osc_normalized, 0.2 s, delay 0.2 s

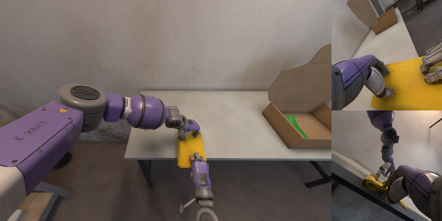R 353 -128 828, 74 -4 -67, 66 -4 75, 9, tips 16 32 125, 24 56 126, 6 56 126, -10 40 66. L 468 -128 838, 0 0 -100, -40 91 0, 44, tips 15 -17 124, 23 -76 126, 6 -76 125, -10 -40 66. Base. Head 0 46. Camera 133 0 1386, 70 0 -72, 0 -100 0

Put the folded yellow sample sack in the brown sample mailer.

[-0.006, -0.001, 0.003, 0.000, 0.000, 0.000, 1.00, 0.005, 0.019, -0.004, 0.001, 0.006, 0.000, 0.001, -0.024, -0.005, 0.000, 0.000, 0.000, 0.000, 0.000, 0.000, 0.000, 0.000, 0.000, 0.08, 0.000, 0.000, 0.000, 0.001, -0.003, -0.007, 0.000, 0.000, 0.000, 0.000, 0.000, 0.000, 0.000, 0.000, 0.000, 0.000, 0.000]
